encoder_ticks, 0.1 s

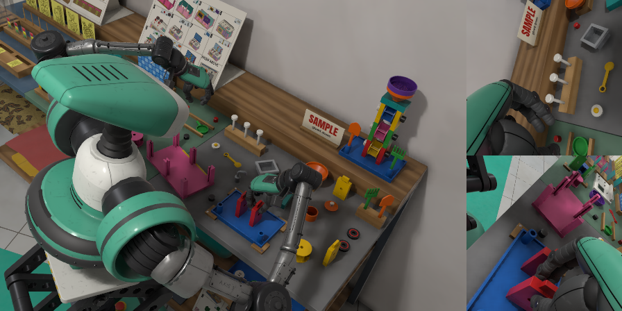R joints 60 33 -41 101 92 -97 -59, 450 -71 76, 0 2 -100, -40 91 2, 9, tips 15 34 124, 24 58 125, 6 58 126, -10 43 56, -22 42 51. L joints 75 98 -46 136 81 -66 14, 439 314 196, 12 24 -96, -91 42 -1, 21, tips 15 -29 125, 24 -65 125, 6 -65 126, -10 -40 66, -22 -39 60. Torso joints 174. Base. Camera -131 -755 1079, 42 61 -67, 87 -49 10
2729,2425,1578,3201,3097,950,1381,9,15,34,124,24,58,125,6,58,126,-10,43,56,-22,42,51,2896,3162,1526,3597,2964,1296,2208,21,15,-29,125,24,-65,125,6,-65,126,-10,-40,66,-22,-39,60,174,0,0,2048

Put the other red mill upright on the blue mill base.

2725,2425,1576,3198,3093,953,1375,0,15,55,116,21,49,121,5,47,120,-10,44,56,-21,42,51,2896,3161,1526,3596,2964,1295,2208,21,15,-30,125,24,-65,125,6,-65,126,-10,-40,66,-21,-39,60,174,0,0,2048
